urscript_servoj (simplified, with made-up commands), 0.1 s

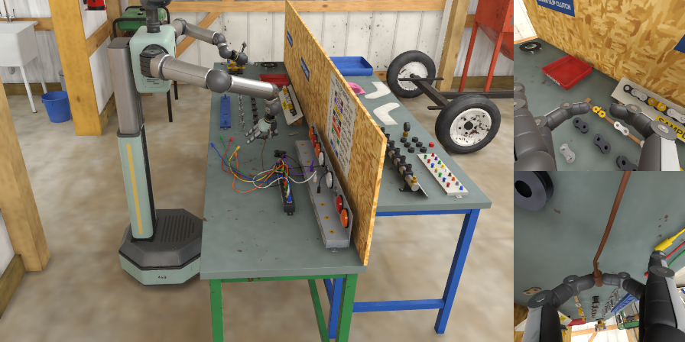R joints 88 37 -109 74 -60 30 -57, 576 -185 55, -16 44 -88, -98 -16 10, 7, tips 0 -15 128, 23 81 145, 0 10 132, -23 83 144. L joints 65 87 -76 125 -43 -63 -134, 562 516 227, 73 50 -47, 57 -82 1, 25, tips 0 23 129, 23 -102 129, 0 -20 131, -23 -103 129. Torso joints 821. Base. Camera 420 -2284 1057, 5 87 -49, 100 -6 0
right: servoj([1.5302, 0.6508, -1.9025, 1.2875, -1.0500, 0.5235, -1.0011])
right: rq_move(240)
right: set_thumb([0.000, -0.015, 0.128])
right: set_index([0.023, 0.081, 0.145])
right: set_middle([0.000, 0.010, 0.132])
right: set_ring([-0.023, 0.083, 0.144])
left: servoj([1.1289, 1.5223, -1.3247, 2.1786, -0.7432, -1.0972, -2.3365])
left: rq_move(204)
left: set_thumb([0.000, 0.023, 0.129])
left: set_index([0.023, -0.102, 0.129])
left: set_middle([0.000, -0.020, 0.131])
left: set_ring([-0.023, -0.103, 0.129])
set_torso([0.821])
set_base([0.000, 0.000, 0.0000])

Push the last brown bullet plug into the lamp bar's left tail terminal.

right: servoj([1.5340, 0.6526, -1.9011, 1.2910, -1.0540, 0.5248, -1.0003])
right: rq_move(255)
right: set_thumb([0.000, -0.005, 0.122])
right: set_index([0.023, 0.089, 0.140])
right: set_middle([0.000, -0.009, 0.118])
right: set_ring([-0.023, 0.088, 0.140])
left: servoj([1.1288, 1.5230, -1.3249, 2.1794, -0.7425, -1.0973, -2.3366])
left: set_middle([0.000, -0.020, 0.130])
set_base([0.000, 0.000, 0.0003])
